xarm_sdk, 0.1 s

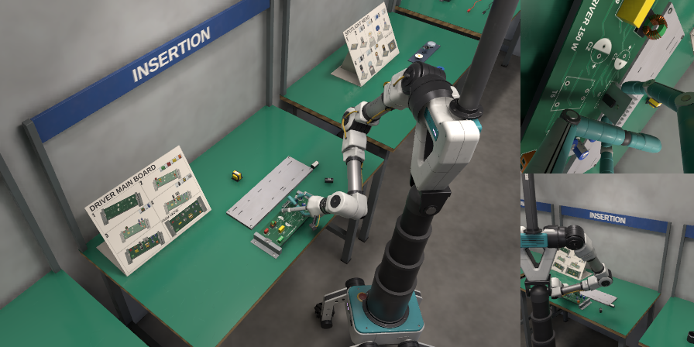R 413 -207 46, 56 -51 -65, 48 -45 76, 59, tips 0 53 154, 25 12 203, -24 13 203. Base. Camera 578 1031 1513, -3 -70 -71, -100 4 0
arm.set_servo_cartesian([412.7, -206.5, 45.5, 130.8, -0.5, 47.5])
arm.set_gripper_position(289)
arm.move_thumb(0.0, 53.3, 154.3)
arm.move_index(24.8, 12.1, 202.7)
arm.move_middle(-24.2, 12.8, 202.8)
base.move(0.0, 0.0, 0.0)

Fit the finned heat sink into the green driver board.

arm.set_servo_cartesian([412.7, -206.6, 44.9, 130.9, -0.5, 47.6])
arm.set_gripper_position(341)
arm.move_thumb(0.0, 53.3, 154.2)
arm.move_index(32.6, 15.8, 202.6)
arm.move_middle(-31.1, 16.6, 202.8)
base.move(-0.1, 0.0, 0.0)
